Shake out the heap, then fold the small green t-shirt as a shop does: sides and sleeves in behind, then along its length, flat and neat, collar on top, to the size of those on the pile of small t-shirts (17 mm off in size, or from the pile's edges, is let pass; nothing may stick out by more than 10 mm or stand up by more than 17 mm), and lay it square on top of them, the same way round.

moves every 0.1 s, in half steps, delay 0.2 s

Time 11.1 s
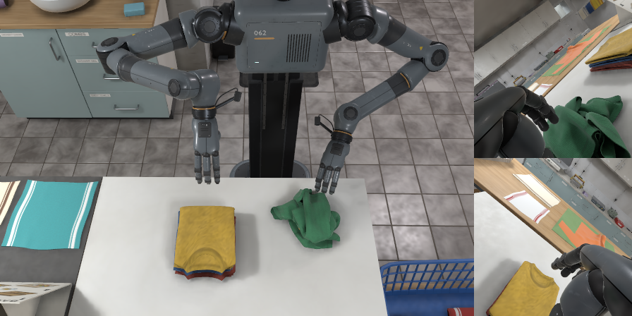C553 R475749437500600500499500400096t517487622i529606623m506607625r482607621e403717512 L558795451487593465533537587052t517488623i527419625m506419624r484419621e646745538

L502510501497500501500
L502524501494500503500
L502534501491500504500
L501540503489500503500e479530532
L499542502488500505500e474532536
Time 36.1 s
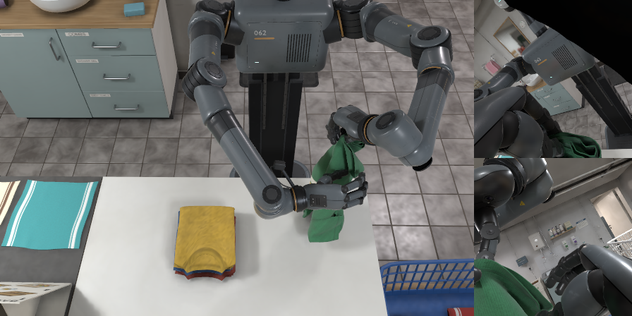C553 R565731411572524565569463438031t517522624i526569625m506569624r485569621e473697461 L558714429490598518548521415000t516463624i524447626m506447625r487452621e612683472

Rt500505500i500495500m500495500r500495500
Rt500505500i500495500m500495500r500495500
Rt500505500i500495500m500495500r500495500
Rt500505500i500495500m500495500r500494500
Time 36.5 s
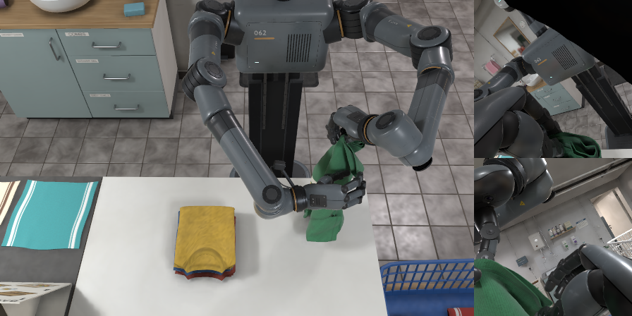C553 R565731411572524565569463438019t517527624i525563625m506563624r486563621e473697461 L558714429490598518548521415000t516463624i524447626m506447625r487452621e612683472

Rt499505500i500495500m500495500r500494500
Rt499505500i499495500m500495500r501494500
Rt500506500i499494500m500495500r501494500
Rt500506500i499494500m500495500r501494500
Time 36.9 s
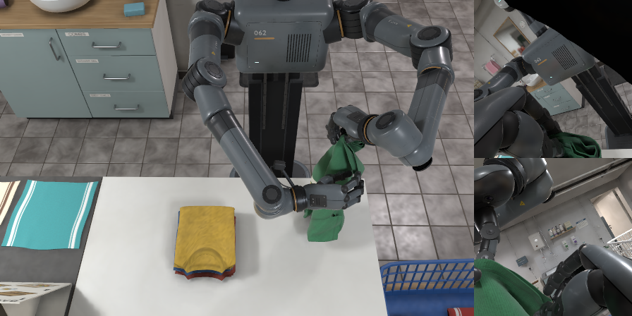C553 R565731411572524565569463438007t517533624i524557625m506557625r487557621e473697461 L558714429490598518548521415000t516463624i524447626m506447625r487452621e612683472

Rt500506500i499494499m500495500r501494500
Rt500506500i500494499m500495500
R501500503t500506500m500495500
R500500504t501508498m500499499
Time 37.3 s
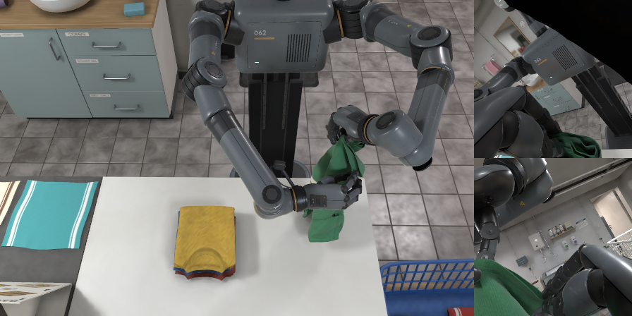C553 R565731411572524565569463438000t516539624i524551625m506551625r487549622e473697461 L558714429490598518548521415000t516463624i524447626m506447625r487452621e612683472

R500500504t503522492i499488495m500494497
R500500504t505536482i498480490m500489494
R500500504t507541477i498476487m500487493
R499500506i498477488
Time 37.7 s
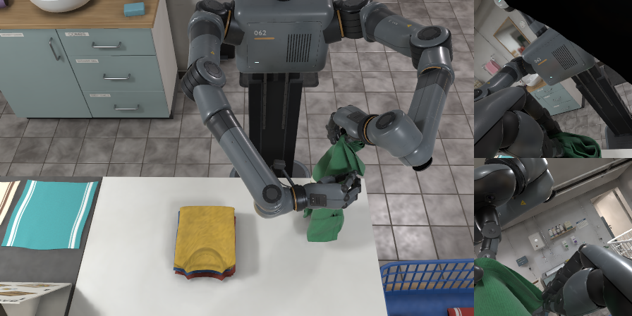C553 R565731412572524565569463438000t516542624i524549624m506549625r487548621e472697461 L558714429490598518548521415000t516463624i524447626m506447625r487452621e612683472

R501500507
R501500507
hold
R500500504
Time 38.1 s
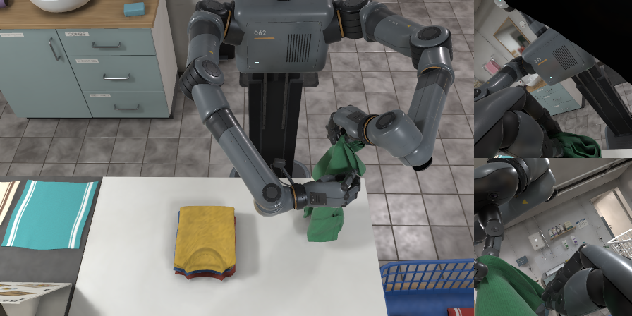C553 R565732413572524565569463438000t514544623i524549624m506550625r487548621e471696461 L558714429490598518548521415000t516463624i524447626m506447625r487452621e612683472

R499500506
R499500506
R499500506
R500500504
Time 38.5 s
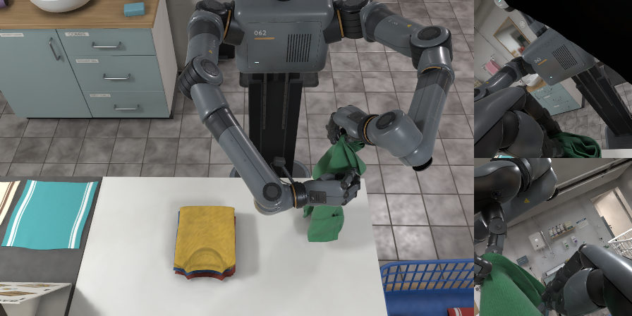C553 R565732414572524565569463438000t514544623i524549624m506550625r487548621e470695462 L558714429490598518548521415000t516463624i524447626m506447625r487452621e612683472

R502500505
R502500505
R500500504
R500500504
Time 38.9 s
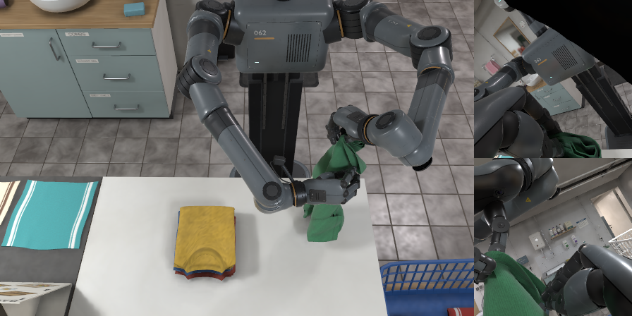C553 R565732415572524565569463438000t514544623i524549624m506550625r487548621e470695462 L558714429490598518548521415000t516463624i524447626m506447625r487452621e612683472

R500500504
hold
R499500502
hold
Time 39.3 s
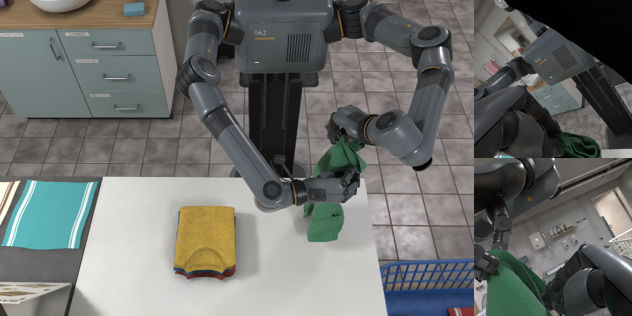C553 R565732416572524565569463438000t514544623i524549624m506550625r487548621e469694462 L558714429490598518548521415000t516463624i524447626m506447625r487452621e612683472

hold
R498498499t508537479 L499496502498500499500
R496498495t506527486i499488494m500494496r500505501 L499494502496500500500
R495496493t503498498i501509501m500516502r498520501 L501496503493500501500
R495496493t502477501i503528501m500528501r497530500 L501498503491500500500
R494496490t501472502m500528500r498524500 L499498502488500501500
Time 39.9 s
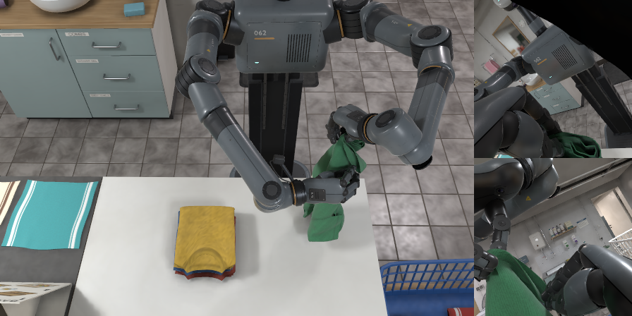C553 R565732415572524565569463438000t514544623i524549624m506550625r487549622e469694462 L558714429490598517548519414000t516463624i524447626m506447625r487452621e613682472

R492496489t501471501i502518499m500517498r499511499 L499496502486500501500
R491494486i501511499m500508498r499507499 L501496503486500501500
R490492485 L500498504484500500500
R490492485 L500498504484500500500
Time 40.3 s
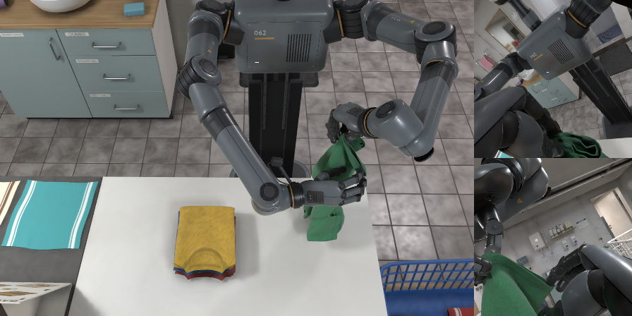C553 R563731413572524565569463438040t516520625i526575625m506578625r485577622e470695462 L558713429490599508548512413000t515463624i524447626m506447625r487452621e615681474

R490494485 L500498504484500500500
R490494485 L500498504484500500500
R490492485 L500498504484500500500
R490492485 L500498504484500500500
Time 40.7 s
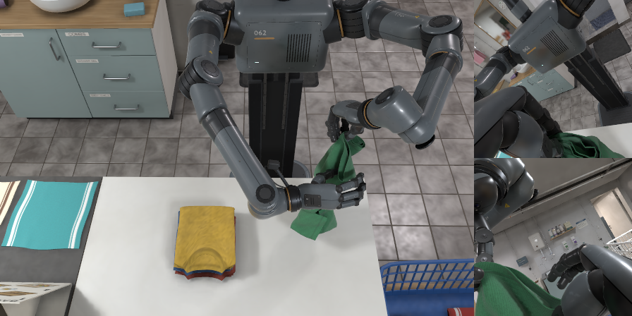C553 R561729410572524565569463438052t517513623i527581625m506581624r484581621e471696461 L558713429489599496548502412000t515463624i524447626m506447625r487452621e619679478

R491494484 L500498504484500500500
R490494485 L500498504482500500500
R490494485 L500498504482500500500
R490492485 L500498504484500500500
